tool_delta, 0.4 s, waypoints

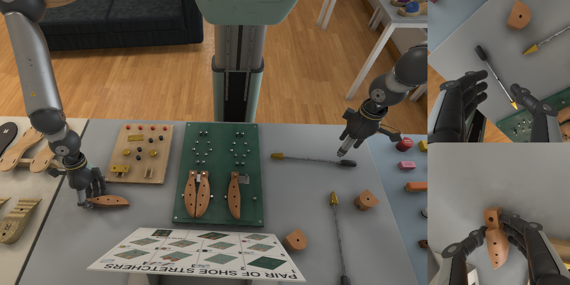R -417 766 310, 0 95 -30, -3 30 95, 25, tips 0 -27 145, 23 10 147, 0 15 147, -23 23 146. L 392 639 420, 0 100 0, -67 0 -74, 40, tips 0 30 145, 23 -28 147, 0 -28 147, -23 -28 147. Base. Camera 775, -2 82 57, 100 2 0

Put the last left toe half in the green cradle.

R500499498500500500480t500524491i500489494m500486495r500489497 L500500500t500500500i500500500m500500500r500500500 B500500500
